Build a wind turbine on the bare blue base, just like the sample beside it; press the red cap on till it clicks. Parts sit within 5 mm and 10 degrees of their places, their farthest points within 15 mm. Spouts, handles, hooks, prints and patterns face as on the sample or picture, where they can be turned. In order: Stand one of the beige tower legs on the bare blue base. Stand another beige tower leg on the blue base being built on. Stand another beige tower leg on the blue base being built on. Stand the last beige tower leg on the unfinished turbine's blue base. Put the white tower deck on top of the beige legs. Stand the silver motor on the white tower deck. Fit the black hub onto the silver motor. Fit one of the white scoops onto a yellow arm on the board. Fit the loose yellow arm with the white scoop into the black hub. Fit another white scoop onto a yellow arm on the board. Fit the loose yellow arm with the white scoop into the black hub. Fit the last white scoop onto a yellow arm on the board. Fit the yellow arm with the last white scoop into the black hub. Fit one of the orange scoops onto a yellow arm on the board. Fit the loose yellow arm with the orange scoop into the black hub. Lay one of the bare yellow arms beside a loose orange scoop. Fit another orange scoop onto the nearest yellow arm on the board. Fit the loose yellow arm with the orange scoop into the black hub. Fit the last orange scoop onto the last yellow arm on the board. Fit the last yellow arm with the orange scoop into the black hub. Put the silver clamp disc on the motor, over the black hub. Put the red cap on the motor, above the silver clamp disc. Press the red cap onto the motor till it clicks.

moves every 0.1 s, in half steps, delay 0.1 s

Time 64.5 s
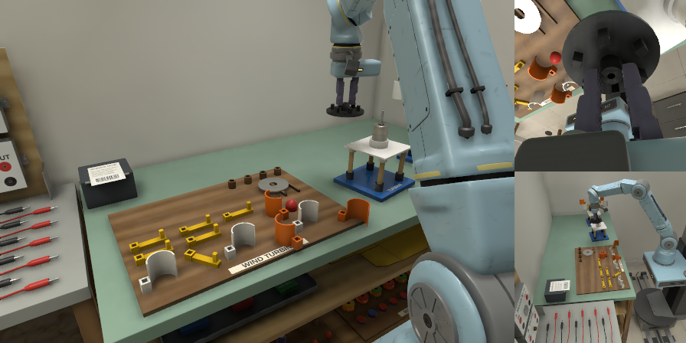C525 R548548448500600500599500513019e544481368

R513498501
R530498504
R558498510
R578496515
R587496516
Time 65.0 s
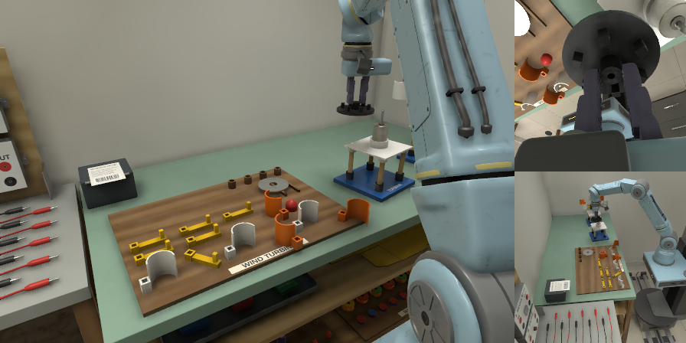C525 R557548450500600500599500513019e547481369

R579496513
R556500508
R532504505
hold
hold
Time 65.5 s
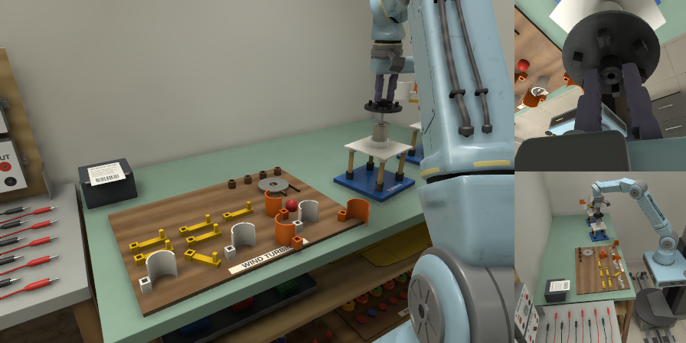C525 R572548452499600500599501513019e554485374

R500500500498502499500
hold
R500500500500500500500
hold
hold
